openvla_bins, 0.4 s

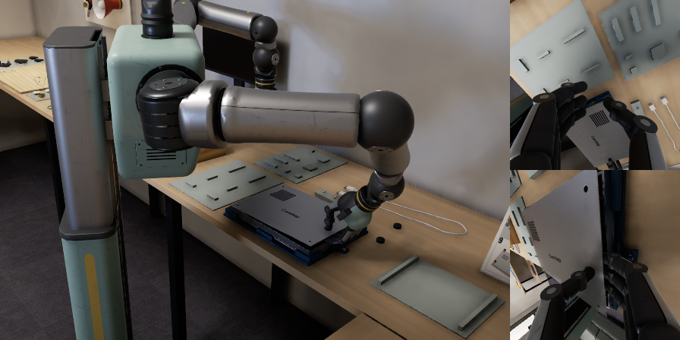R 195 151 1341, -42 52 74, 51 81 -29, 2, tips 0 -9 143, 23 11 147, 0 11 147, -23 11 148. L 28 -114 1618, -2 90 43, 98 -6 16, 24, tips 0 22 145, 23 -20 147, 0 -20 147, -23 -20 147. Base. Camera 1532, 2 -91 -42

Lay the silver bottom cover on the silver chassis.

126 126 130 109 135 112 11 128 125 128 128 132 129 128 132 129 128 132 129 128 128 128 128 128 128 49 128 128 128 128 128 128 128 128 128 128 128 128 128 128 128
